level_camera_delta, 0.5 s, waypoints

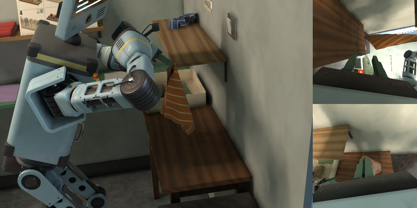R 3 575 1474, 71 66 25, 33 -1 -94, 3. L -89 806 1718, 48 35 -81, -22 -84 -49, 44. Base. Camera 994, -3 45 89, 100 8 0

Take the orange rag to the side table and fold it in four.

R509502500502513496502 L515491470511514471497 B500500500
